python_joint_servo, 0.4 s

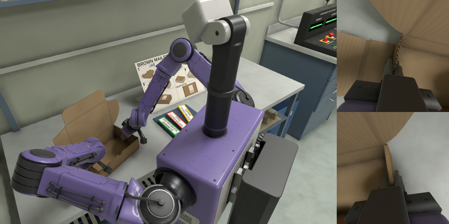R joints 123 11 28 109 -111 -40 127, 549 -124 35, 55 -2 -84, -3 -100 0, 13. L joints 108 25 45 102 -105 -53 109, 566 116 20, 50 -1 -87, 0 -100 1, 7. Torso joints 789. Base. Camera -123 469 856, 45 -65 -61, -83 -56 -1
right.servo_j([2.143, 0.191, 0.495, 1.906, -1.930, -0.707, 2.220])
right.gripper.move(0.013)
left.servo_j([1.882, 0.434, 0.781, 1.789, -1.837, -0.921, 1.902])
left.gripper.move(0.007)
torso.move(0.789)
base.move(0.000, 0.000, 0.000)

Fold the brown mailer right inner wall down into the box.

right.servo_j([2.115, 0.170, 0.493, 1.881, -1.928, -0.721, 2.236])
right.gripper.move(0.010)
left.servo_j([1.868, 0.424, 0.776, 1.776, -1.852, -0.923, 1.916])
left.gripper.move(0.000)
